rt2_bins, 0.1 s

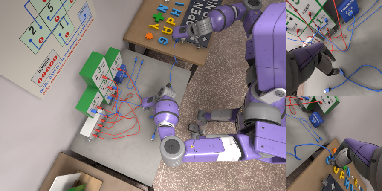R 447 -343 247, 3 -34 -94, 100 7 0, 1, tips 21 36 124, 16 60 125, 6 45 62, -10 43 55. L 495 68 95, -18 17 -97, -98 -9 16, 17, tips 15 -24 125, 15 -70 126, 7 -44 74, -10 -41 66. Base. Camera 446 366 1094, 11 -34 -93, -96 -28 -1

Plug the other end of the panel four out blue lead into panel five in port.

0 130 130 128 128 128 128 255 128 128 128 128 128 128 128 128 128 128 128 128 128 128 128 128 128 128 209 128 128 128 128 128 128 128 128 128 128 128 128 127 126 128
